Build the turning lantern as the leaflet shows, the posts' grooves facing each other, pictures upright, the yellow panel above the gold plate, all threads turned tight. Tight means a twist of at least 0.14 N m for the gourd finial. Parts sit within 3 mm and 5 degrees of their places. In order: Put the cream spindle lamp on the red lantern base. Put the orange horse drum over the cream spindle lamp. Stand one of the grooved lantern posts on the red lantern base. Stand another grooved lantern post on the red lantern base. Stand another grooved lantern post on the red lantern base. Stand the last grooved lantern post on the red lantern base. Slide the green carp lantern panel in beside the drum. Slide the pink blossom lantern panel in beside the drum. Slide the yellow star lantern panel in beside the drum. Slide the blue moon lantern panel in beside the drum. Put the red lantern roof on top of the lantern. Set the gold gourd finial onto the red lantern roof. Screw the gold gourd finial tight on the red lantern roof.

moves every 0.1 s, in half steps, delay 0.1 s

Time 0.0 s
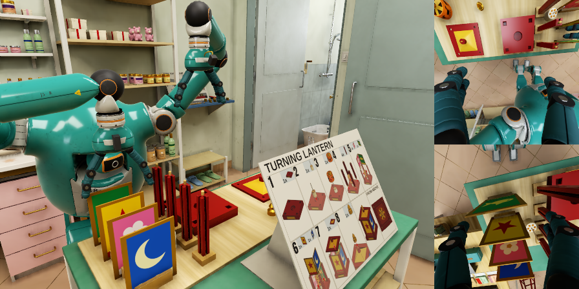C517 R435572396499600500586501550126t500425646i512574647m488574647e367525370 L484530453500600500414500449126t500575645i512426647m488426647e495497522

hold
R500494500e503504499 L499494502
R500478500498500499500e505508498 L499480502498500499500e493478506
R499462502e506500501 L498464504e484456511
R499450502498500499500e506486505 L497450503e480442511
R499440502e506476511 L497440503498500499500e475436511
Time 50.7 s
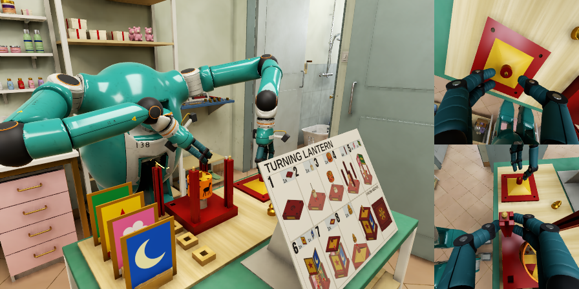C517 R483575448555572542562499421015t500484645i512516646m488516646e389542383 L536592470500600501450501413038t500528645i512473647m488473646e548507540

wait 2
R500502500t500506498i500495499m500495499
R500500500t500499500i500499500m500499500
Rt500498500i500502500m500502500
Rt500497500i500503500m500503500
Rt500497500i500504500m500504500
Rt500497500i500504500m500504500
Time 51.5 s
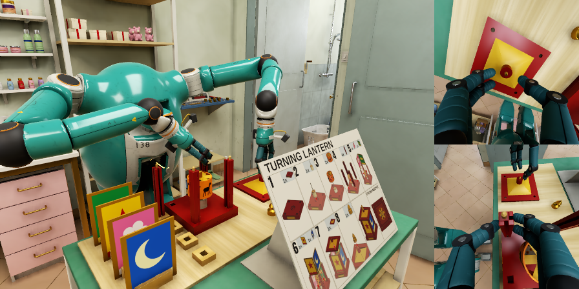C517 R483575448555572542562499421020t500481645i512518646m488518646e389542383 L536592470500600501450501413038t500528645i512473647m488473646e548507540

Rt500496500
R500498500i500502500m500502500
R500490500i500502500m500502500
R500476500t500499500
R499450497
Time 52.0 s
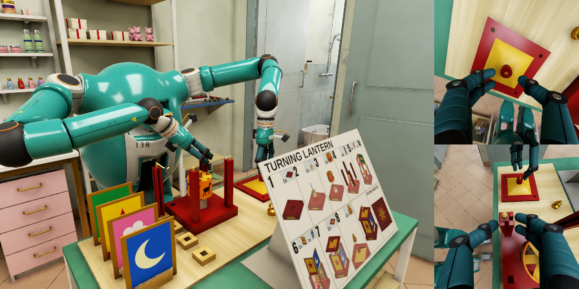C517 R483574448555572542562499421028t500477645i512522646m488522646e390541383 L536592470500600501450501413038t500528645i512473647m488473646e548507540

R495426496497504503500t500495500i500504500m500504500
R482420486491514511500i500504500m500504500
R468430475487524520500
R454454460484534530500
R445476451482542540500e501412503
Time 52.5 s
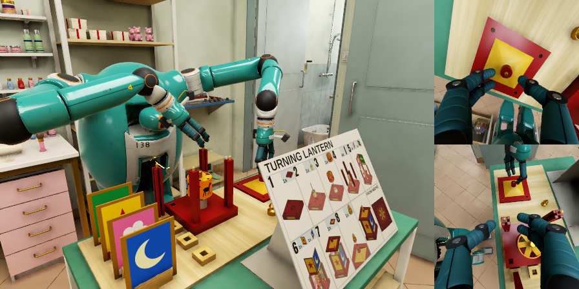C517 R478556444552580529551499414037t500472645i512526646m488526646e390523381 L536592470500600501450501413038t500528645i512473647m488473646e548507540

R440490447482546545500
R439496444485548548500
R440502443489548550500
R446510445494546548500
R453524453498538539500
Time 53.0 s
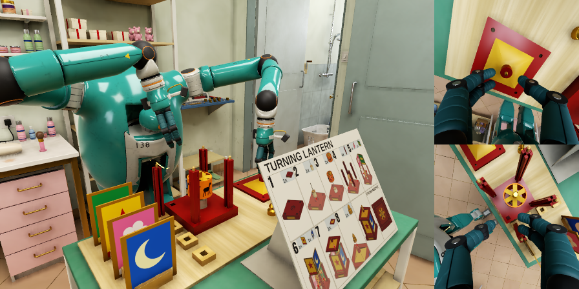C517 R461554428520598502509500400038t500472645i512527646m488527646e391508383 L536592470500600501450501413038t500528645i512473647m488473646e548507540

R464538462500528530500
R478534477500518520500
R490522489500510511500
hold
hold
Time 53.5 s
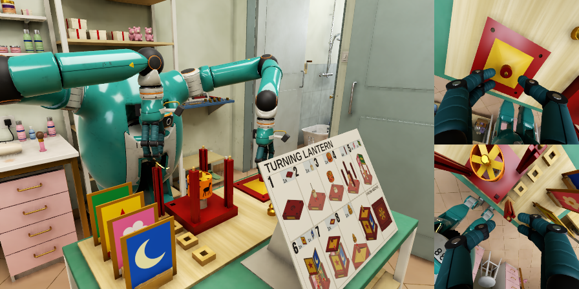C517 R454561421499600499489499401038t500472645i512527646m488527646e391509382 L536592470500600501450501413038t500528645i512473647m488473646e548507540

R500500500
hold
R500502500
R500506500
R500516500
R500534500500502500500
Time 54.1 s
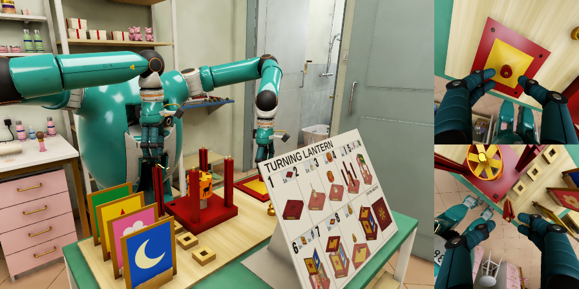C517 R454563421499600499490499401038t500472645i512527646m488527646e391510382 L536592470500600501450501413038t500528645i512473647m488473646e548507540

R500548500t500503500i500496500m500496500
R500550500t500504500i500495500m500495500
R500544500t500508500i500491500m500491500
R500530500t500511500i500488500m500488500
R500516500t500508500i500493500m500493500
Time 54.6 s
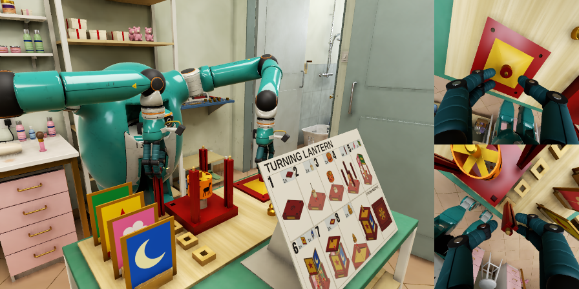C517 R454574421499600499489499401023t500479645i512519647m488519647e391517381 L536592470500600501450501413038t500528645i512473647m488473646e548507540

Rt500503499i500497499m500497499
Rt500506498i500495498m500495498
Rt500511495i500491496m500491496
Rm500491497
R500498500t500511496i500491497m500491497
R500490500
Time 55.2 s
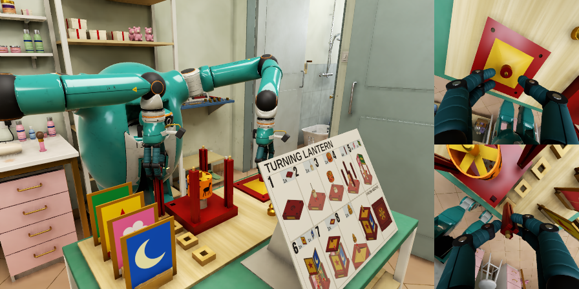C517 R454575421499600499489499401015t500484644i512515646m488515646e391517381 L536592470500600501450501413038t500528645i512473647m488473646e548507540

R500478500500498500500
R504460502500486500500
R505448504500470500500
R507456510500448500500
R510474513500430500500
